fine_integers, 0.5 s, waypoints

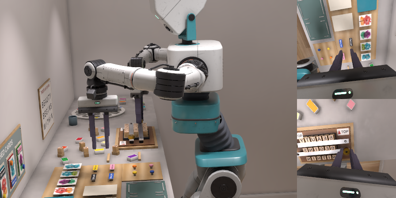R 298 -172 876, 0 0 -100, -8 -100 0, 27. L 359 380 942, 0 0 -100, 99 15 0, 31. Base. Camera 24 1797 1422, 11 -97 -22, -99 -11 -4
29826,-17169,87633,31374,-1313,-26,2713,35895,37972,94231,20482,23817,-12,3148,0,0,0

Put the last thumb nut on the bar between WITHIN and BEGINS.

29838,-17153,87422,26632,-16725,-75,2112,35917,37969,94220,20486,23820,-16,3148,0,2,-3
